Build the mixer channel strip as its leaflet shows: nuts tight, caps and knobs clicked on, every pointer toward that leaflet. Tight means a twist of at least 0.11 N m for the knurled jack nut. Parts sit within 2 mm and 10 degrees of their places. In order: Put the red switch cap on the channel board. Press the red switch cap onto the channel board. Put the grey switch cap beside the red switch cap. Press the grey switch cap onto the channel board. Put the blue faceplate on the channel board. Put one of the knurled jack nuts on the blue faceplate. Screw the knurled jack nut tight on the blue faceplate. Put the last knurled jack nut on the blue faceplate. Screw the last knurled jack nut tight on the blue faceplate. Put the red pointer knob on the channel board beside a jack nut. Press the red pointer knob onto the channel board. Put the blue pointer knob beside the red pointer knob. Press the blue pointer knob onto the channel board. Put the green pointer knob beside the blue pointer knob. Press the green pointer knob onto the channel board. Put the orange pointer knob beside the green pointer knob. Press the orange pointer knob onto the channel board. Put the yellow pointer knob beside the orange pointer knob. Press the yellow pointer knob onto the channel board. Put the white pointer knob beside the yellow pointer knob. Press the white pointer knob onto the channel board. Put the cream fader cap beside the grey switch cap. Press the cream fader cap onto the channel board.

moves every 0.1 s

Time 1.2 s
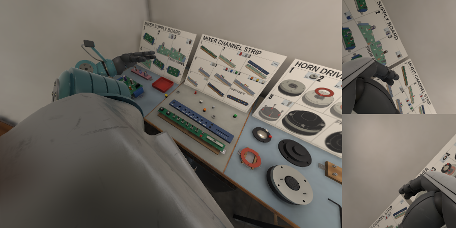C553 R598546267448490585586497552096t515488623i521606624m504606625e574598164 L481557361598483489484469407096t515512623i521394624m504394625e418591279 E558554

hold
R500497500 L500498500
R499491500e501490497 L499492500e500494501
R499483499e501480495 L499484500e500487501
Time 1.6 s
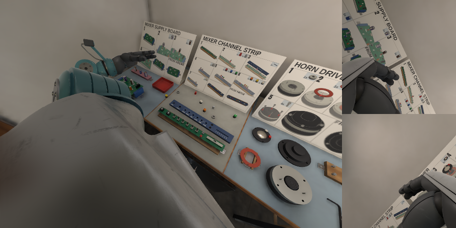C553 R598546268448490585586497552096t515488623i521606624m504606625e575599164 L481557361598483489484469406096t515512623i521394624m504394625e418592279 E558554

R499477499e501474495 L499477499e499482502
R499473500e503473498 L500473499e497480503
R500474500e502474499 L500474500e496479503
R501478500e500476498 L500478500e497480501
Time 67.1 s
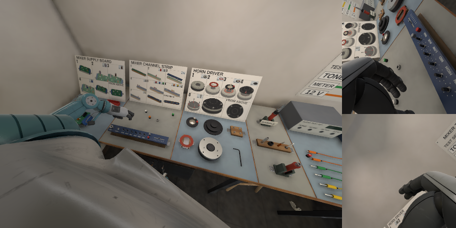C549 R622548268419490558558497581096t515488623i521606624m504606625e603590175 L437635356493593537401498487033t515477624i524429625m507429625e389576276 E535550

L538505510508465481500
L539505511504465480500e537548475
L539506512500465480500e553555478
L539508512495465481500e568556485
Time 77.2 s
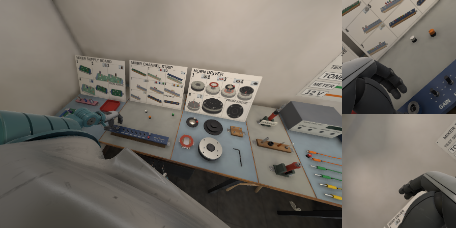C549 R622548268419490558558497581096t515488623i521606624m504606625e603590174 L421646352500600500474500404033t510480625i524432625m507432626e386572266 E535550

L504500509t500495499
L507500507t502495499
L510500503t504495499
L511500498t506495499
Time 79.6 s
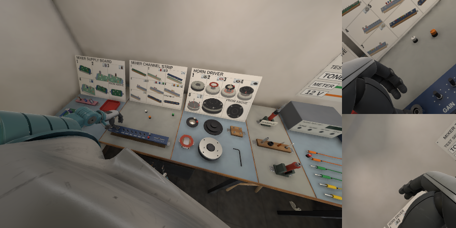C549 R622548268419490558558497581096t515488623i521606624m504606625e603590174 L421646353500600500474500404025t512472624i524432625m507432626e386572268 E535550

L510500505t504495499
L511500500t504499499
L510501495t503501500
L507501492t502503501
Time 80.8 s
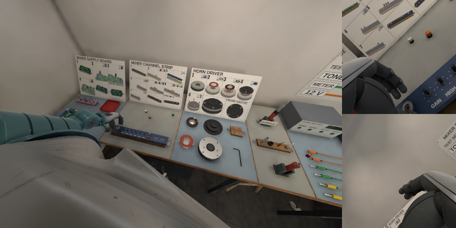C549 R622548268419490558558497581096t515488623i521606624m504606625e603590175 L422646349500600500474500403034t518481625i524432625m507432626e387573265 E535550

L493500509t492499499
L498500510t495496499
L502500510t498495499
L506500508t502495500
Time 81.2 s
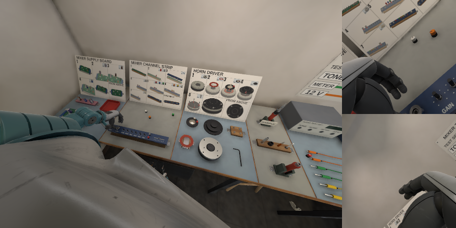C549 R622548268419490558558497581096t515488623i521606624m504606625e603590175 L421646353500600500474500404032t509479624i524432625m507432626e386573268 E535550

L509500505t504494500
L511500501t506494500
L511500496t507496500
L510500492t510497500
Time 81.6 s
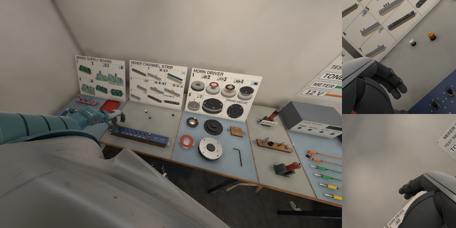C549 R622548268419491558558497581096t515488623i521606624m504606625e603590174 L425646353500600500473500404022t508469623i524432625m507432626e388575269 E535550

L507500489t512500501
L500500488t509505501
L495501489t505507502
L492501492t502509502
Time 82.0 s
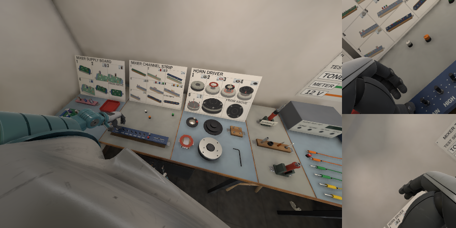C549 R622548268419490558558497581096t515488623i521606624m504606625e603590174 L425646350500600500473501404021t522468623i524432625m507432626e388575265 E535550

L491501495t498510502
L490502498t494510502
L489502501t492509501
L489501505t490505500
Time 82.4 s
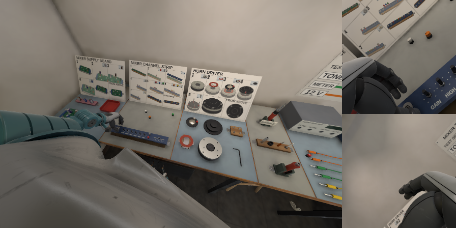C549 R622548268419490558558497581096t515488623i521606624m504606625e603590175 L422646349500600500474500404031t523479625i524432625m507432626e386573265 E535550

L492501509t489500499
L497500511t491495499
L502500511t493492499
L506500511t497490499
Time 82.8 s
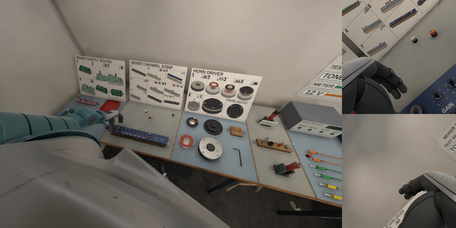C549 R622548268419490558558497581096t515488623i521606624m504606625e603590175 L421646353500600500474500404032t509479624i524432625m507432626e386573268 E535550

L510500511t501491499
L513500506t504493500
L514500497t504498500
L511500489t504501500
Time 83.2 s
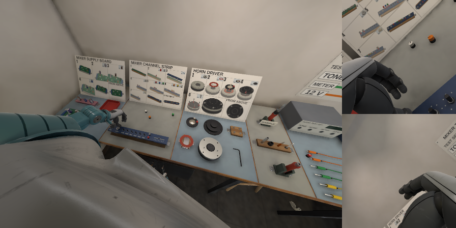C549 R622548268419490558558497581096t515488623i521606624m504606625e603590174 L427646354500600500474500404025t513472624i524432625m507432626e388576270 E535550

L507500485e500501487
L500500484e498497486
L493500485t501502501e497494486
L488500488e496492488
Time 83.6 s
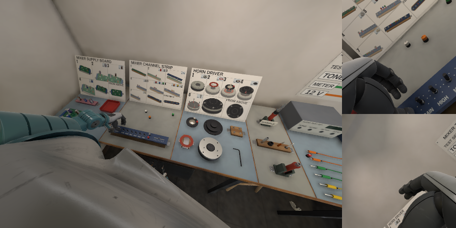C549 R622548268419490558558497581096t515488623i521606624m504606625e603590175 L426646348500600500474500404026t516474624i524432625m507432626e388575264 E535550

L485500491e496492489
L487500494t499500500e498496491
Le500499495
hold
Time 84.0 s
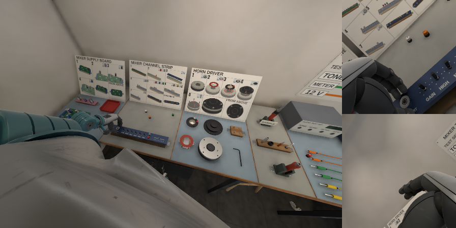C549 R622548268419490558558497581096t515488623i521606624m504606625e603590174 L422646346500600500474500404027t515474625i524432625m507432626e387573261 E535550

hold
hold
L501501504
L501501509
L499500510
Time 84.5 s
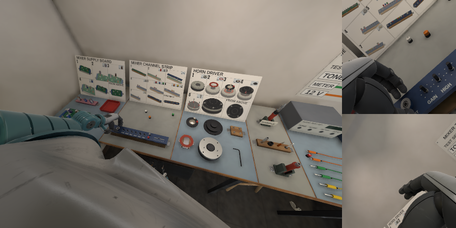C549 R622548268419490558558497581096t515488623i521606624m504606625e603590175 L422646348500600500474500404028t515475625i524432625m507432626e387574263 E535550

L496500509
L495500510t499496499
L497500511t499494499
L501500512t499492499
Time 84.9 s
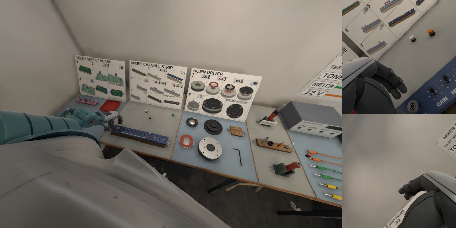C549 R622548268419490558558497581096t515488623i521606624m504606625e603590175 L421646351500600500474500404032t514480625i524432625m507432626e387573266 E535550

L505500511t501491498
L509500508t502489498
L512500505t505491499
L515500500t504496500
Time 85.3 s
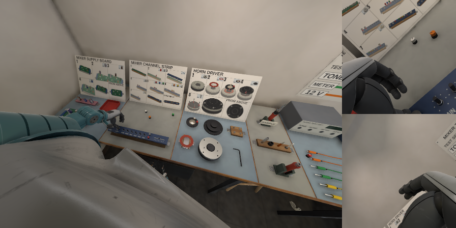C549 R622548268419490558558497581096t515488623i521606624m504606625e603590174 L423647354499600500473500404024t511472623i524432625m507432626e388574269 E535550

L517500497t506498500
L511500491t503502501
L504500486t500504501
L496500485t499504501
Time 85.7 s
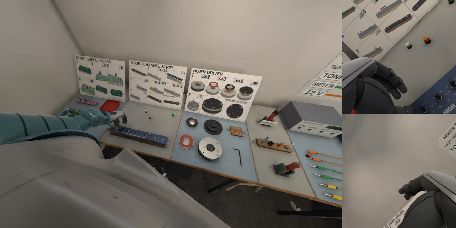C549 R622548268419490558558497581096t515488623i521606624m504606625e603590174 L427647351500600500474500404023t516471624i524432625m507432626e389577266 E535550

L491500487t499504500
L487500490t499503500
L485500492
L489500496
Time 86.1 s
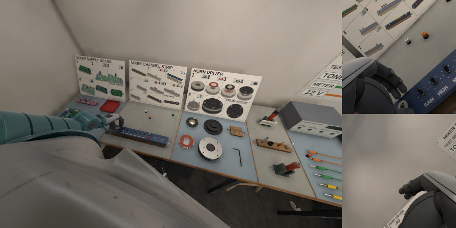C549 R622548268419490558558497581096t515488623i521606624m504606625e603590174 L423646346500600500474500404027t515475624i524432625m507432626e387574261 E535550

hold
L500500500t500499500
hold
Lt500497500i500502500m500503500
L500500500500501500500t500495500i500504500m500506500
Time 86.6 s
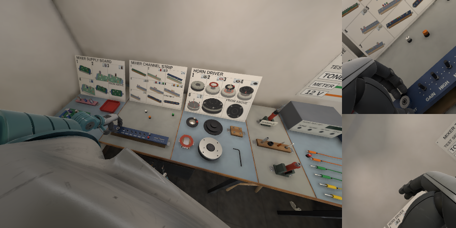C549 R622548268419490558558497581096t515488623i521606624m504606625e603590174 L422646346500600500474500404026t515474624i524432625m507433626e387573261 E535550

L500500500500502500500i500504500e500500500
L500500500500503500500t500496500i500504500m500506500e500500500
L500500500500505500500t500496500i500504500m500506500e500500501
L500500500500510500500t500501500i500505500m500506500e496493506
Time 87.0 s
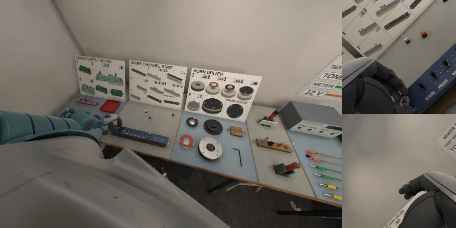C549 R622548268419490558558497581096t515488623i521606624m504606625e603590175 L422646346500600500469500405015t515469625i524438625m507439626e387573261 E535550

L500500500500517500500i500505500m500501499e491483514
L500501500499524500500i500505500e487472524
L499501499499529500500t500494499i499502499m499504498e491478525
L499501499500531501500t501486496i499505497m499508497e500499515
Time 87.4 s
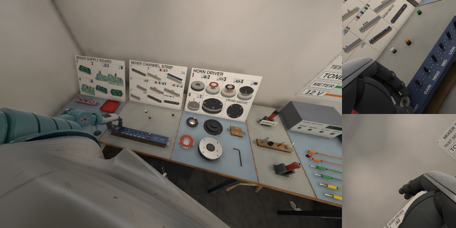C549 R622548268419490558558497581096t515488623i521606624m504606625e603590174 L422646346500600500440499420014t515470624i524440626m507441625e383564269 E535550

L499501500500536500500t502480494i498509496m499511496e510523507
L500500500500544499500t501481493i498511496m499511495e514529515
L501500499500549499500t499484495i498510497m500509496
L501500499500552500500t498487496i498509497m500508497
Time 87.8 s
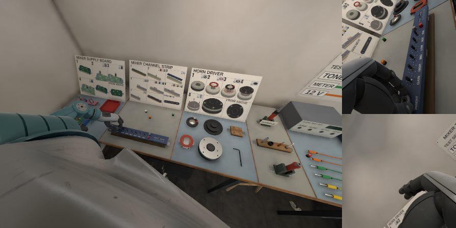C549 R622548268419490558558497581096t515488623i521606624m504606625e603590174 L422646346500600500405500468009t519466624i524439625m505444625e387572276 E535550

L501500499500553500500t496489496m501506497
L501500498500554501500t494486495i498510497
L500500497500554501500t496484494i498512496
L499501497499554501500t498481493i498513495m500500501
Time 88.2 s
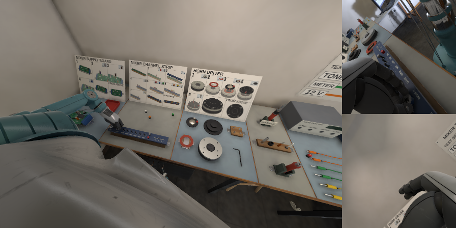C549 R622548268419490558558498581096t515488623i521606624m504606625e603590174 L422646347501600501410500543006t515465623i524438626m506450622e393570296 E535550

L498501497499542501500t500483494i498515495
L497501497500521501500t503489497m500502500
L496503498500506501500t503492498i499508498m500502499
L496504498t503491497m500503499
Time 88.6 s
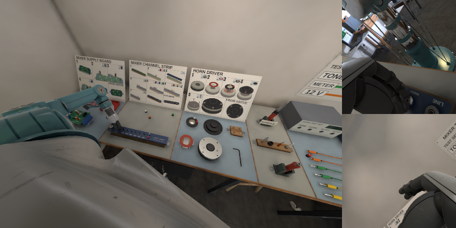C549 R622548268419490558558498581096t515488623i521606624m504606625e602590175 L422645347502600500432501573000t514459622i523444624m506450623e397570304 E535550

Lt503490496i499506498m500503498
Lt503492497i499505498m500502499
Lt502501500i500499500m500495501
Lt501510502i501493501m500487502
Lt501514502i501491501m500485502
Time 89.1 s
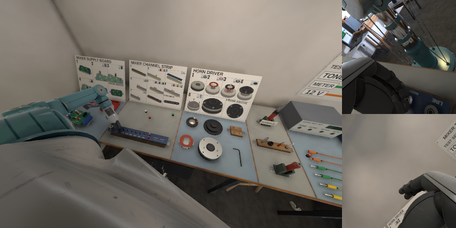C549 R622548268419490558558498581096t515488623i521606624m504606625e603590174 L422645347501600500432501573005t515462623i523442624m506443624e397570304 E535550

Lt500515503i501490501m500485502
Lt500508501i501490501m500492501
L500503499500500501500t500502501m500498501
Li500500501m500501500
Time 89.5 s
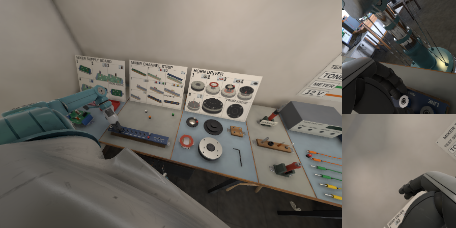C549 R622548268419490558558497581096t515488623i521606624m504606625e603590174 L422646346500600500432500573026t515473625i524431625m506432626e397570304 E535550

L500497500t500499500i500502500m500502500
L500490500
L500483500
L501478500
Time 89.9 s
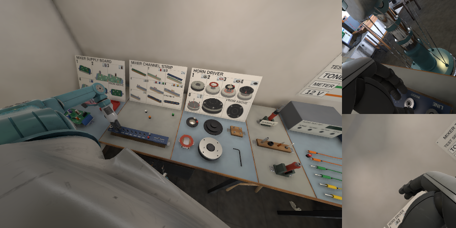C549 R622548268419490558558497581096t515488623i521606624m504606625e603590174 L422641346500600500432500573023t515472625i524434625m506434625e395568304 E535550

L501481500e493484500
L500490500
hold
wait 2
Lt500501500i500498501
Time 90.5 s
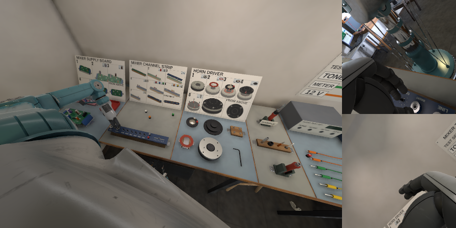C549 R622548268419490558558497581096t515488623i521606624m504606625e603590174 L422637346500600500432500573023t515472625i524434625m506434625e394564304 E535550

Lt500510502i499489503m499508494
Lt499523502i496475502m499521476
Lt500533499i493468498m500522459
Lt500530497i493473496m501511464
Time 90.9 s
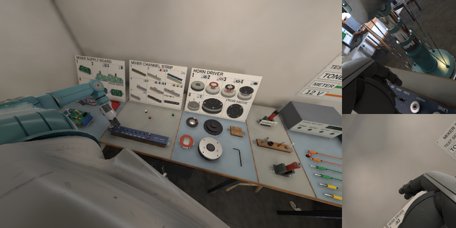C549 R622548268419490558558497581096t515488623i521606624m504606625e603590174 L422637346500600500432500573053t515499626i519404627m506457592e394564304 E535550

Li495485496m501501476
Lm500500489
Lm500501494
Lm500500497
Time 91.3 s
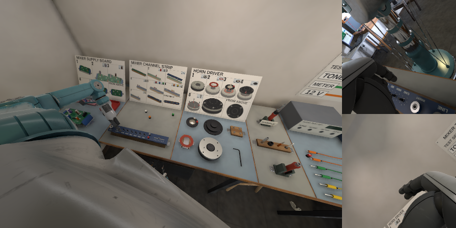C549 R622548268419490558558497581096t515488623i521606624m504606625e603590174 L422637346500600500432500573071t515512623i515395624m506457575e394564304 E535550

hold
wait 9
L512497499501497499500t500494502i500506502
L526494497501493498500t500488501i500513502
L541494494502487497500t500485501i500517501
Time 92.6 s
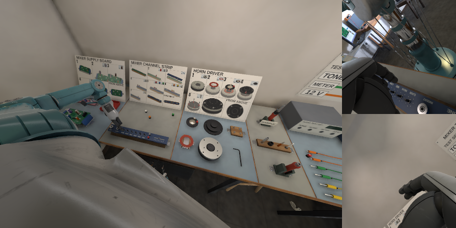C549 R622548268419490558558497581096t515488623i521606624m504606625e603590174 L427636345501600501429500570062t515506625i515401625m506456574e393564302 E535550

L554495493502483496500t500489500
L561496492502481494500t500490500i500510500
L564496492502481493500t500488500i500512500
L564497492502481493500t500488500i500512500e504515493
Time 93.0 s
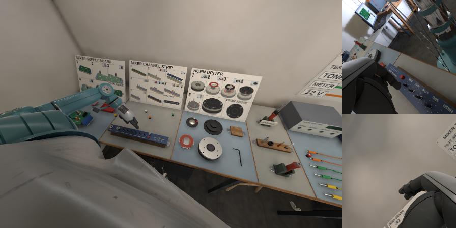C549 R622548268419490558558497581096t515488623i521606624m504606625e603590174 L451634342507600505413504549039t515491625i515418626m506456574e393570297 E535550

L564497492502480493500t500490500i500512500
L564498492501480493500t500491500i500505500
L565498492501481492500t500491500i500505500
L565499493501481492500t500499499i500505499
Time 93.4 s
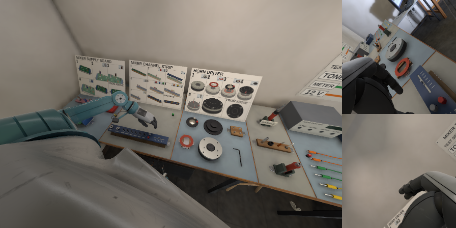C549 R622548268419490558558497581096t515488623i521606624m504606625e603590174 L478633339514599509403511523022t515479625i516428626m506456574e397577297 E535550

L564499492500481492500t501493498i501513498m500500498
L565499492500481492500t500499500i500501500m500501500e534542491
L565499492500481491500t500491499i500505499m500500499e544549484
L566498492499481491500t500501501i499495501m500500501e553550478
